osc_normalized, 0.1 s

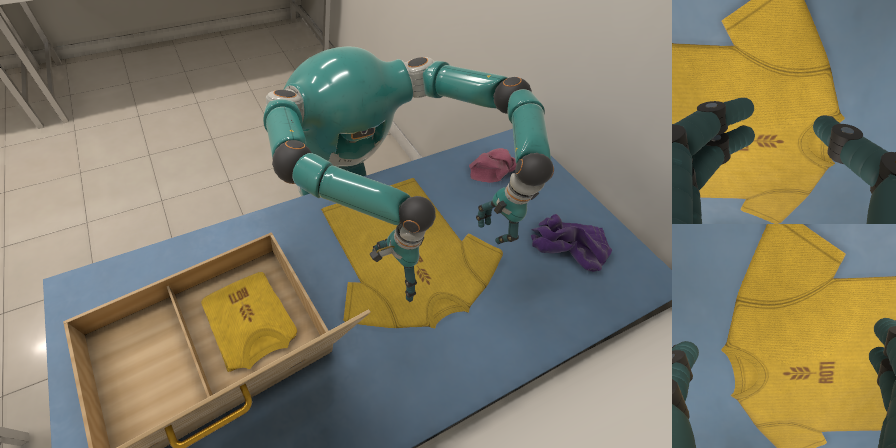R 629 -154 191, 0 -2 -100, -100 -2 0, 126, tips 0 -73 146, 12 73 147, -12 73 147. L 629 149 199, 0 -1 -100, 100 -1 0, 43, tips 0 31 145, 12 -30 146, -12 -30 146. Base. Camera 958 -515 1030, -50 28 -82, 42 91 5

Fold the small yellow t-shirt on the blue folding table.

[0.018, 0.002, -0.036, 0.000, 0.000, 0.000, -0.84, 0.000, -0.061, -0.030, 0.000, 0.038, -0.024, 0.000, 0.038, -0.024, 0.009, 0.002, -0.041, 0.000, 0.000, 0.000, 0.26, 0.000, 0.011, 0.000, 0.000, 0.000, 0.000, 0.000, 0.000, 0.000, 0.000, 0.000, 0.000]
